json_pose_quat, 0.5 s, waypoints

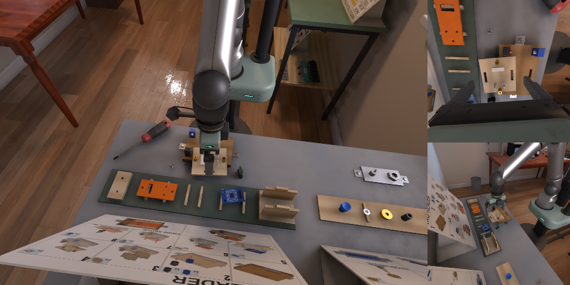R 518 8 826, 0 1 -100, -99 -12 0, 110. Camera 874 52 1359, -59 -6 -80, -14 99 3
{"arm": {"position": [0.518, 0.008, 0.826], "rotation": [0.002, -0.748, 0.664, 0.002], "gripper": 0.110}}

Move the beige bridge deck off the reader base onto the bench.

{"arm": {"position": [0.518, 0.008, 0.789], "rotation": [0.002, -0.748, 0.664, -0.001]}}
